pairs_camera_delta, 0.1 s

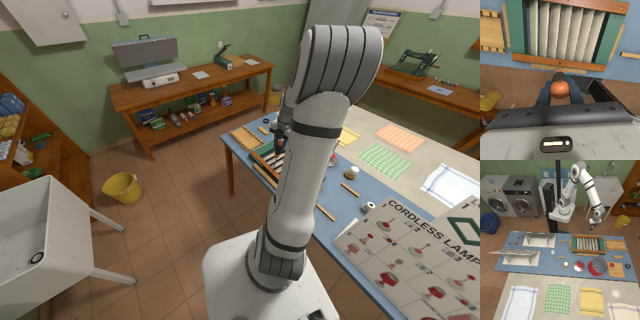R 187 -65 758, 0 66 75, 74 51 -45, 31. Base. Camera 772, 0 -66 -75

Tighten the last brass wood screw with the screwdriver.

position x=+0 y=+1 z=+2 rotation rx=+0.1 ry=+0.0 rz=+0.0 grip=-30 | base forward=+0 left=+0 turn_left=+0.0
